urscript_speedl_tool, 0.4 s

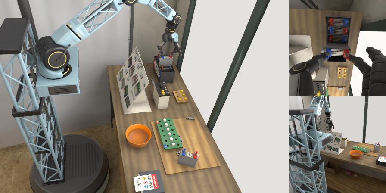R 248 942 1513, 0 100 0, 98 0 20, 67, tips 0 -47 176, 30 94 176, 0 43 178, -30 95 176. Base. Camera 1168, 5 68 73, 100 -8 0

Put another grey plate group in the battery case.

speedl(in_tool([-0.001, -0.002, 0.140, 0.00, 0.00, 0.00]), a=5)
rq_move(168)
set_thumb([0.000, 0.000, 0.000])
set_index([0.000, 0.000, 0.000])
set_middle([0.000, 0.000, 0.000])
set_ring([0.000, 0.000, 0.000])
set_base([0.000, 0.000, 0.000])
